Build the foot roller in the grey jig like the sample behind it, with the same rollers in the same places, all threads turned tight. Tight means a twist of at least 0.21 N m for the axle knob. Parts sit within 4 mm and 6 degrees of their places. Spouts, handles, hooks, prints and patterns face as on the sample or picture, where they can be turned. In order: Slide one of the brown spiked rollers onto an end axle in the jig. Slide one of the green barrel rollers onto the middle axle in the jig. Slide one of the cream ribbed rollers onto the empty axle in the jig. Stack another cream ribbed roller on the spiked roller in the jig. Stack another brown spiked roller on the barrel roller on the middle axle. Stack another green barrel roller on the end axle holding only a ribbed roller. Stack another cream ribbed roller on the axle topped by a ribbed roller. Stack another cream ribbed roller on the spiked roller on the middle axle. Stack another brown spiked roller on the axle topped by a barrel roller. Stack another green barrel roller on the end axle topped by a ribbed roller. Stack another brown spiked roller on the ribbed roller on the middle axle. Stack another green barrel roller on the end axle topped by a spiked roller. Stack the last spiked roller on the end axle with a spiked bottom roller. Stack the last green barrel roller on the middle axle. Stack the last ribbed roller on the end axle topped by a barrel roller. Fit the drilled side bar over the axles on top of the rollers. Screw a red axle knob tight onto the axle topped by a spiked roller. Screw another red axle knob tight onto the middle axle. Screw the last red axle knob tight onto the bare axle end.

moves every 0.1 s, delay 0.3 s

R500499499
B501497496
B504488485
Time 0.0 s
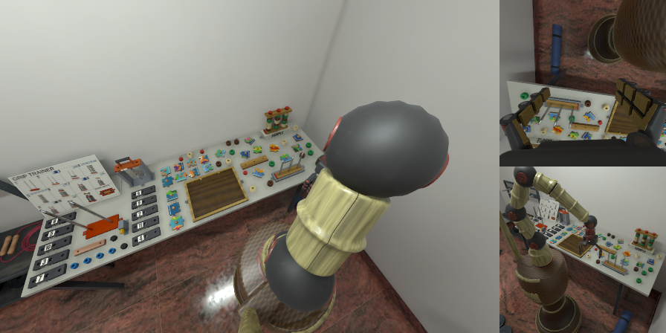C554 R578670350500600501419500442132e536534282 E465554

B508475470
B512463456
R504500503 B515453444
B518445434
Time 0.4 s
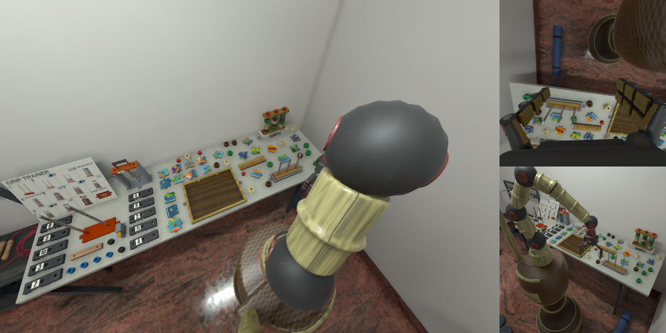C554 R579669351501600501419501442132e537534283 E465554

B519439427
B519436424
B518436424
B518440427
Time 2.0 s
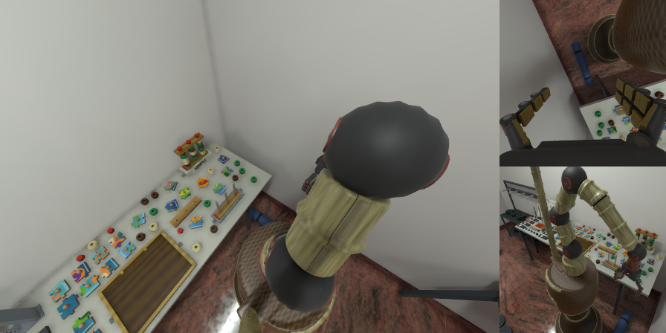C554 R578669351500600501419501442132e536534282 E465554

hold
hold
R500498499
Re499503499
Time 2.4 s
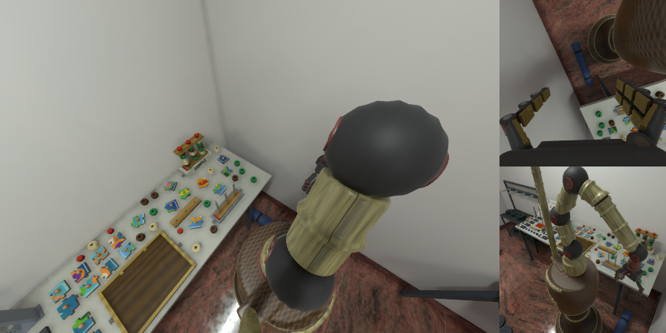C554 R578670350500600500419500442132e536534282 E465554

Re498505497
Re497508495
Re496508494
Re496510494
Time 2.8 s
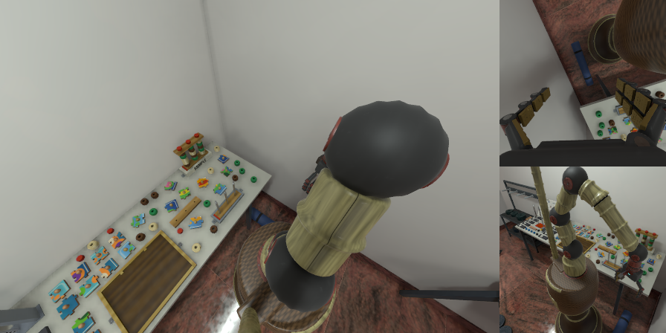C554 R578669350500600500419500442132e536534282 E465554

Re496511493
R500498499e495513493
Re495514492
Re495514492
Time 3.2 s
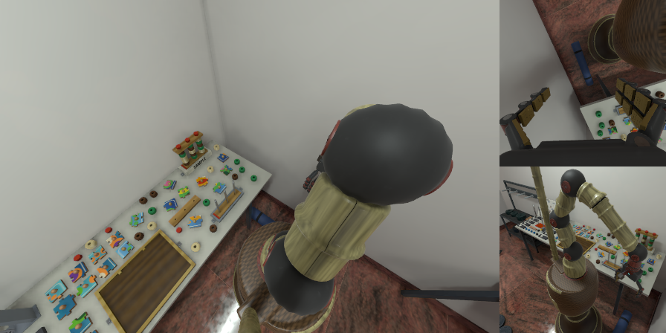C554 R578665350500600500419500442132e534533279 E465554

Re496514493
Re496514493
Re496514494
Re496513494
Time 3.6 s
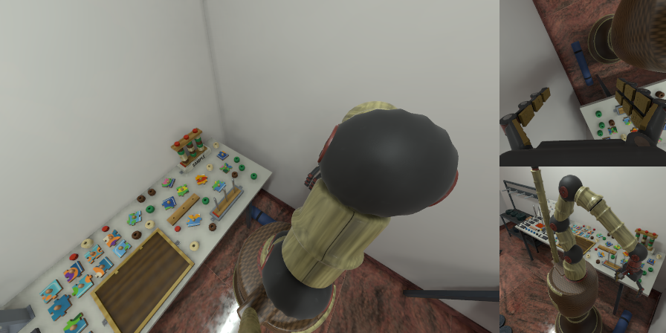C554 R578658351500600501419500442132e532532276 E465554

Re496512495
Re497512495
Re497512495
Re497512496
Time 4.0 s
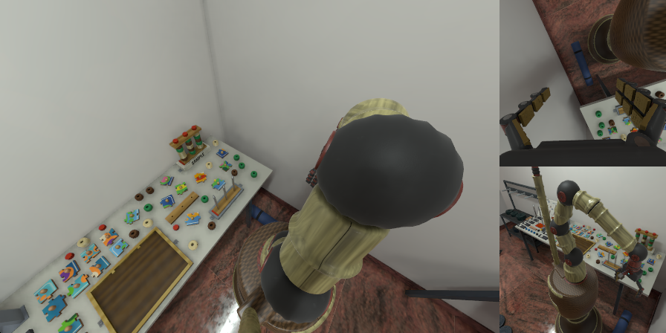C554 R578652350500600500419500442132e531532273 E465554

Re497511496
Re498510496
Re498510497
Re498510497
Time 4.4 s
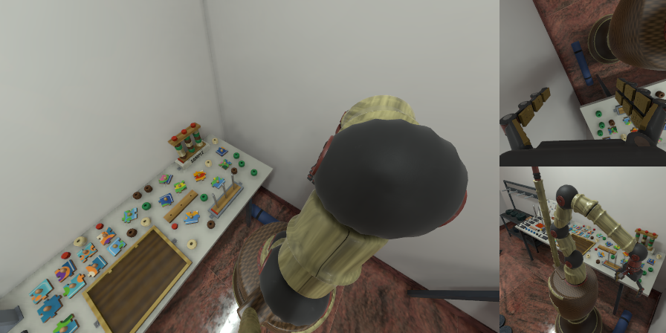C554 R578646351500600500419500442132e529531271 E465554

Re498510497
Re498509497
Re498509497
Re498509497
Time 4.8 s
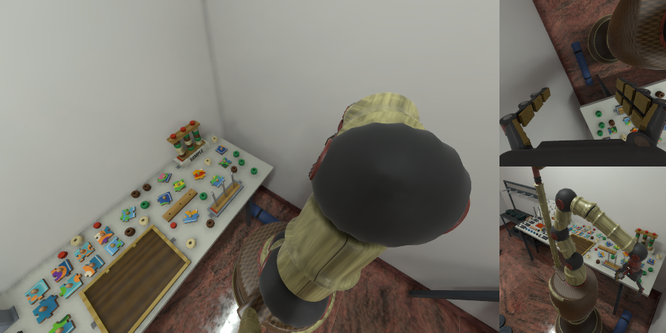C554 R578642351500600500419500442132e528531269 E465554

R501499499e498509498
Re499508498
Re499508498
Re498508498
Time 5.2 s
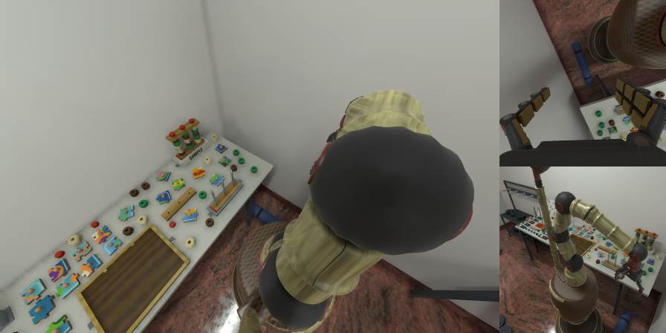C554 R578638351500600500419500442132e527531268 E465554

Re498508498
Re499508498
Re499508498
R500499499e499508498
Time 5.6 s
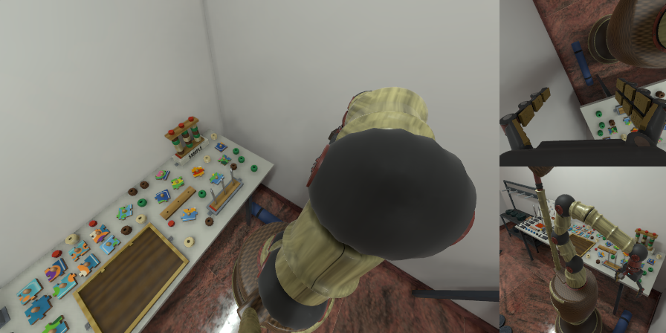C554 R578634351500600501419500442132e527531267 E465554

Re499507498
Re499506498
Re499506498
Re499506498
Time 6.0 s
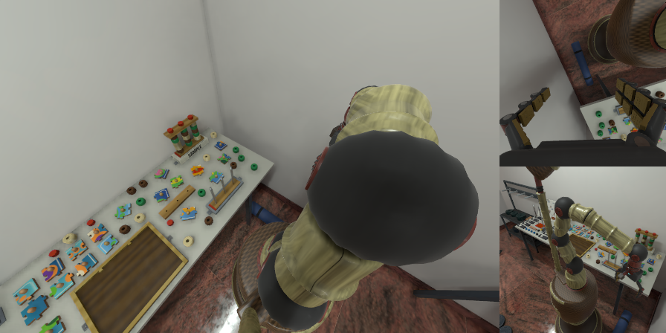C554 R578631351500600500419500442132e526531266 E465554

Re499506499
Re499506499
Re499506499
Re499506499
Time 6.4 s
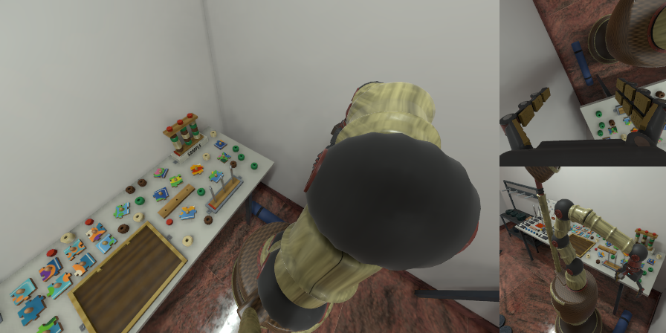C554 R578628351500600501419500442132e526530266 E465554

Re499506499
Re499506499
Re499506499
Re499506499
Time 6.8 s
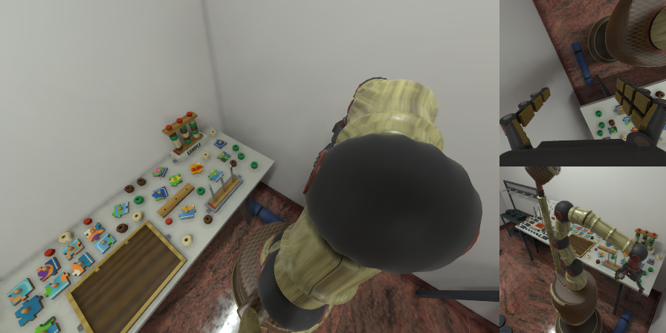C554 R578626351500600500419500442132e525530265 E465554

Re499506499
R500500499e499505499
Re499505499
Re499505499
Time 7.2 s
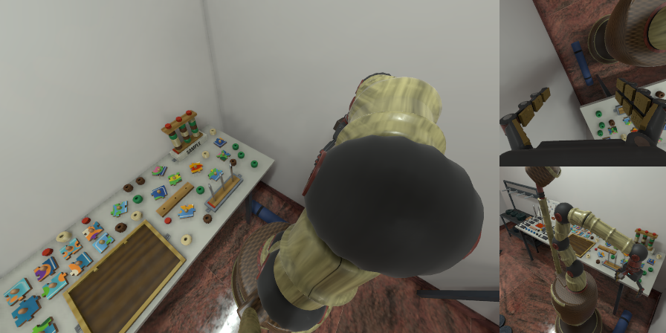C554 R578623351500600500419500442132e525530264 E465554

Re499505499
Re499504499
Re499504499
hold
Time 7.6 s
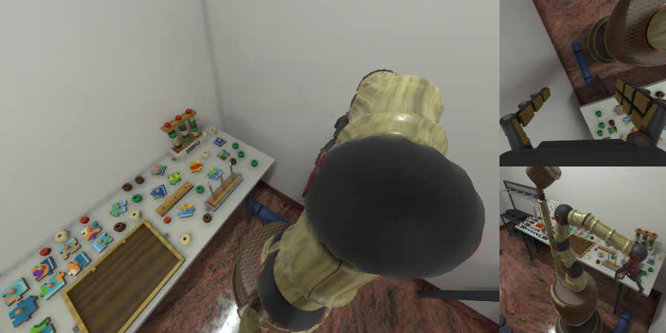C554 R578621351500600500419500442132e525530264 E465554

hold
hold
E507501
E529502
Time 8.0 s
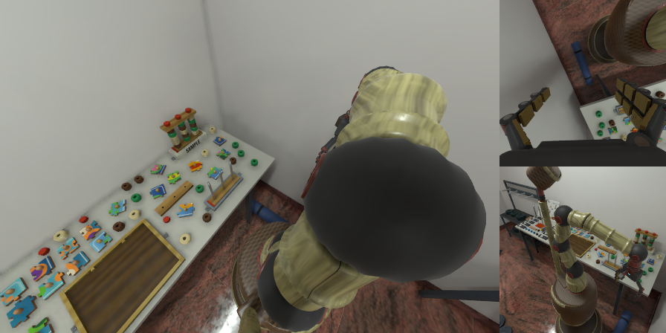C554 R578620351500600500419500442132e525530264 E465554

E560505
E586507
E594508
E578507
hold
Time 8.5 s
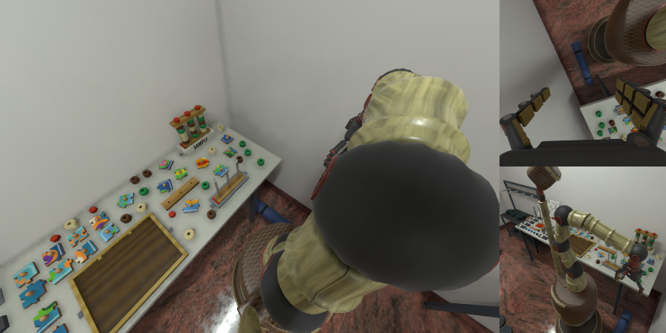C555 R589620343500600500414500450132e528530261 E470554

hold
hold
hold
hold
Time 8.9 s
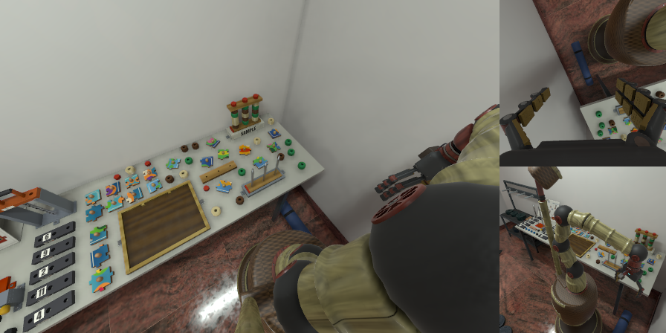C556 R621619307500600500402500481132e536530251 E489556

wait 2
B501498500
B505492500
B510485500
B511484500
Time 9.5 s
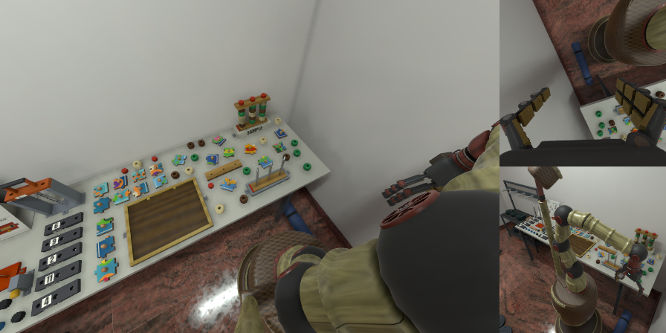C556 R623619304500600500401500484132e537530250 E491556

R503500501
hold
hold
hold
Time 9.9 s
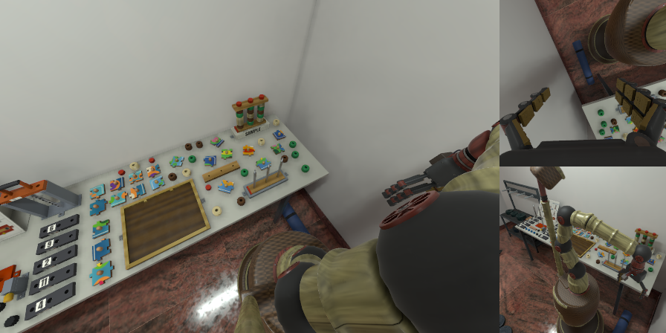C556 R623619304500600501401501484132e537530250 E491556

hold
hold
hold
hold
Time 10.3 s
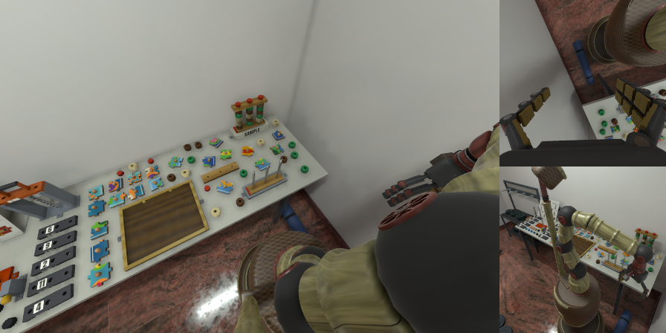C556 R623618304501600501401501484132e537530250 E491556

Re499506499
hold
hold
hold
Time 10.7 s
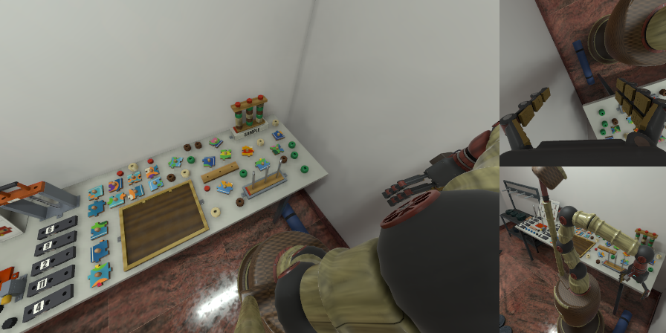C556 R623619304500600500401500484132e537530250 E491556

R487505501501501500460
R473511504502503500460
R499498498500500500460
hold
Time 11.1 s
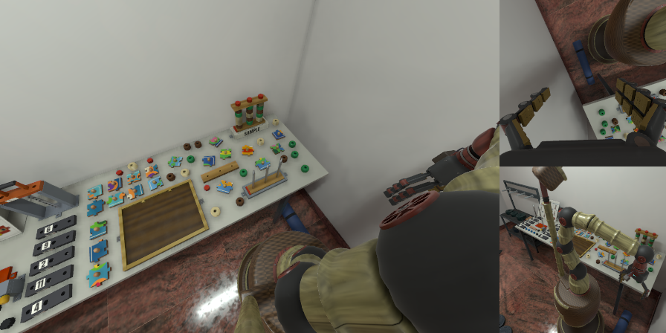C556 R623617304500600500401500484132e536530250 E491556

R513495497500499501460
R501501500500500501460
R499498499500500500460
R499497499500500500460
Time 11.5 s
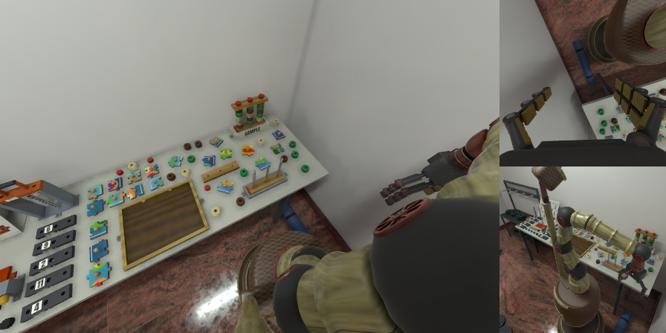C556 R622618304501600501401501485125e536530249 E491556

R500498498500500500461
hold
R500499499
hold
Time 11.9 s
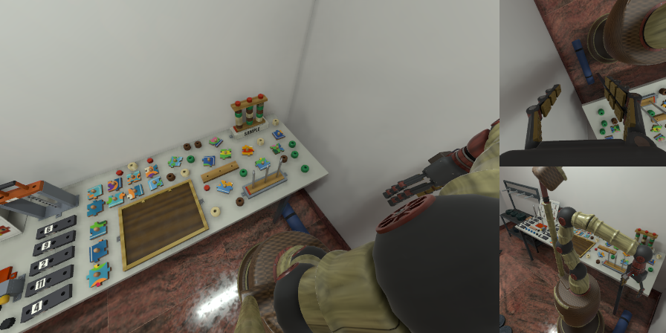C556 R622618304500600501401500485090e536530249 E491556

hold
R495503505501499500500
R488509515502497501500
R479517527503494501500
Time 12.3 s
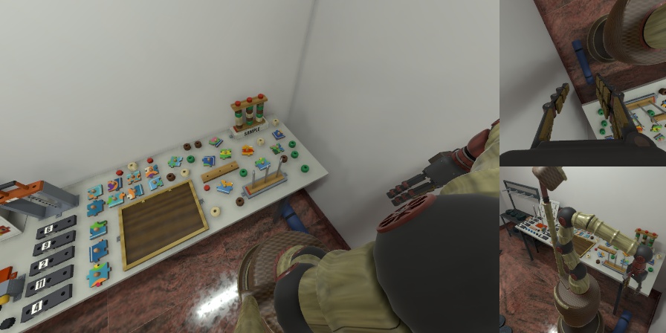C556 R622618304500600501401500485061e536530249 E491556

R474522536504492502500
R470526540505492503500
R470526541506492503500
R469526541506491503500
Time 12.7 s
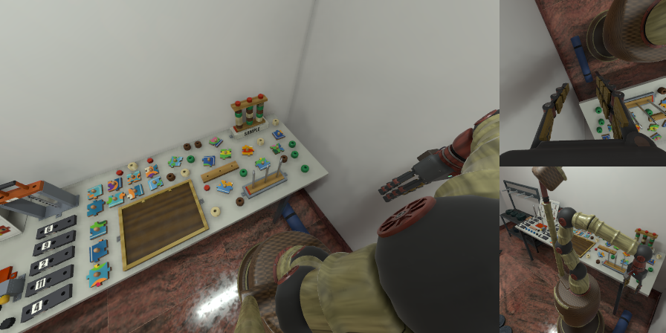C556 R617622310499600503402500480061e536530249 E491556

R469526541506491503500
R470526542506491503500
R470527542506491504500
R470526542506492504500
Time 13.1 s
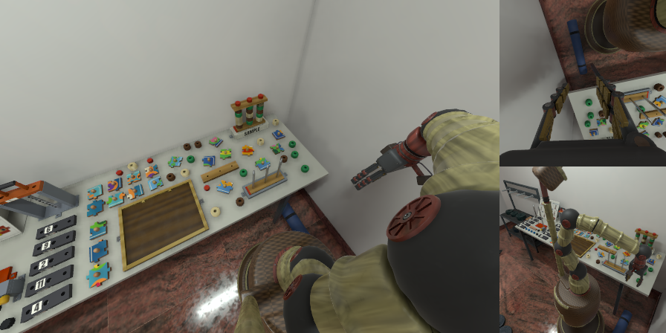C556 R605633328495600508405498468061e541531251 E491556

R470526541507492503500
R469526541507491503500
R469526541506491503500
R470526542506492503500
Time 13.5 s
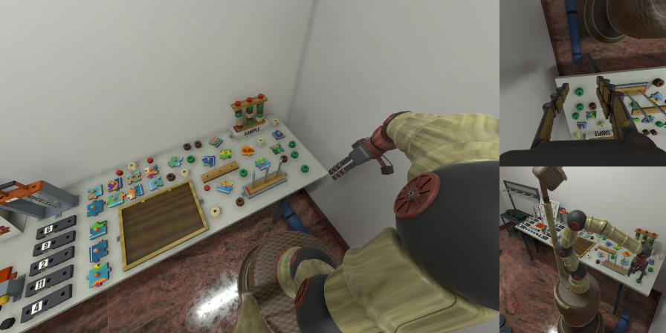C556 R592645345489598514410496457061e547532258 E491556

R470526542506492503500
R470526541507491504500
R470526541507491504500
R470526542506492503500
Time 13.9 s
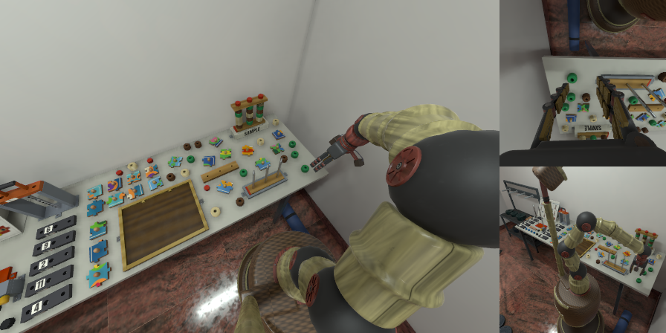C556 R580656363484597519416497446061e552535270 E491556

R470526542506492503500
R470525541506492503500
R472524538506492503500
R478519531506493502500
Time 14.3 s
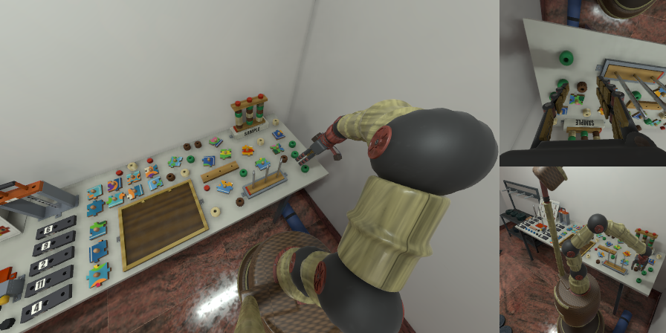C556 R567668380477594524423497436061e555541285 E491556

R485512521504495502500
R491506512503498502500
R495502506502499501500
R498501502
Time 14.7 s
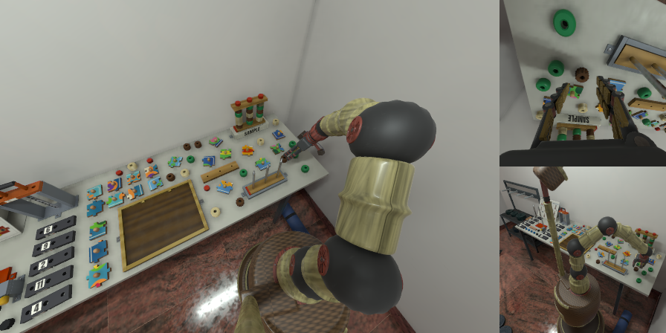C557 R556678395471592527431499427061e556548298 E491556

hold
hold
hold
hold
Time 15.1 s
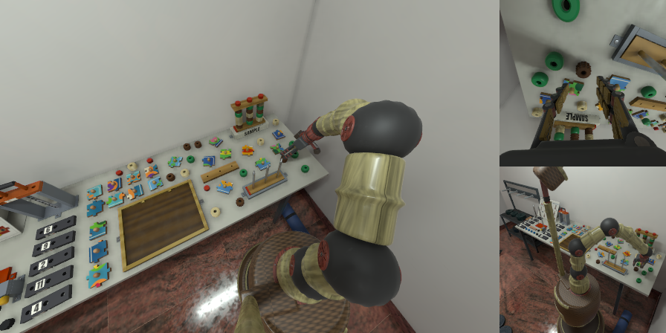C557 R553680399469591528433500426061e555551302 E491556

R500498499
R500497499
R500496498
hold
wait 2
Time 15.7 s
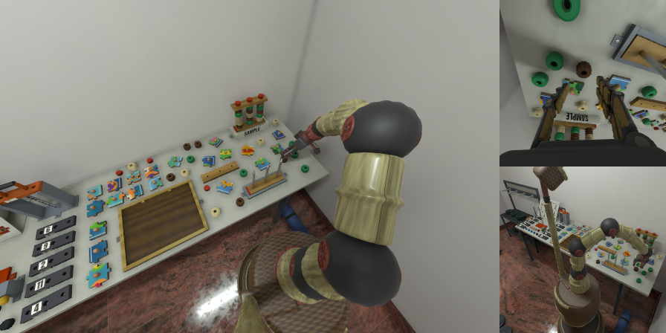C557 R553680399469591528433500426061e556551302 E491556

R498508499
R497518498
R497527497
R498527498
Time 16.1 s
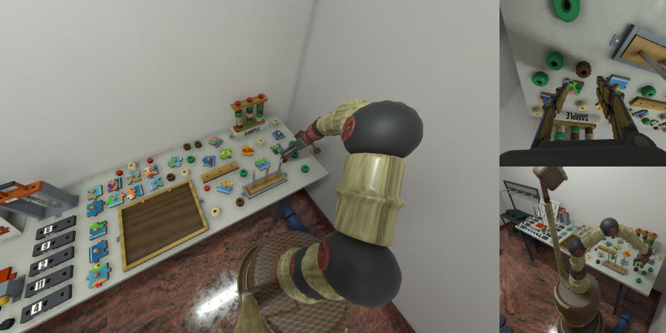C557 R553680399469591528433500426061e555550301 E491556

R499522498501500500500
R499514498501500500474
R500507499
R500504499
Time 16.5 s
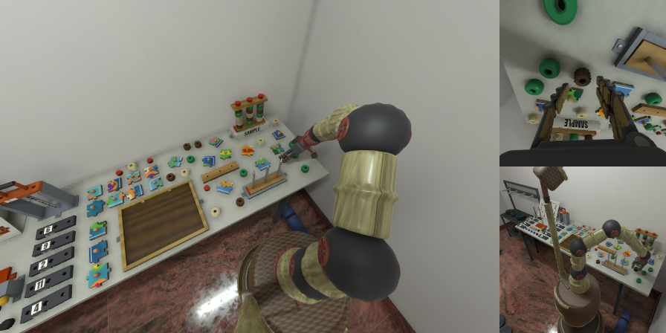C557 R552690399469591528433500426061e556555306 E491556

hold
hold
hold
hold
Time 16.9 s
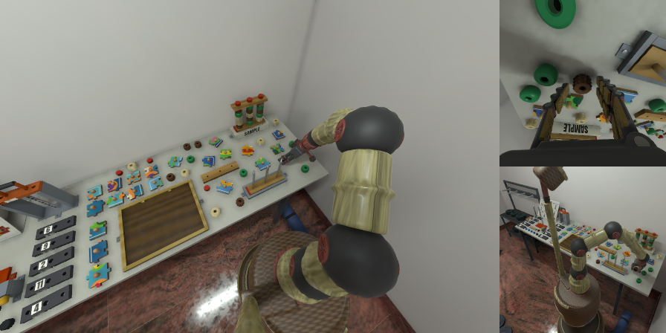C557 R552695399469591528433500426061e557558308 E491556

hold
hold
hold
R499485498
